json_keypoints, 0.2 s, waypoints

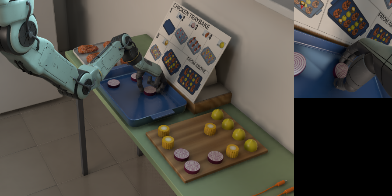R 612 442 876, 0 0 -100, 98 -21 0, 49, tips 20 21 148, 31 88 149, 8 90 150, -13 52 67. Base. Camera 110 -1057 1900, 26 79 -56, 96 -29 2
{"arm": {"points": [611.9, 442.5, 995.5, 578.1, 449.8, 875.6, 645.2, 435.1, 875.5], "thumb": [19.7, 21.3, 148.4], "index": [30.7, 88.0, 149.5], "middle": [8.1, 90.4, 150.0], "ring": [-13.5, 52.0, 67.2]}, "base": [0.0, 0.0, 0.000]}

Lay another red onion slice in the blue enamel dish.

{"arm": {"points": [611.8, 442.4, 994.1, 577.0, 449.9, 874.1, 646.1, 434.8, 874.0], "thumb": [19.7, 20.3, 148.4], "index": [30.7, 89.0, 149.5], "middle": [8.1, 91.4, 150.0], "ring": [-13.5, 52.1, 67.2]}}
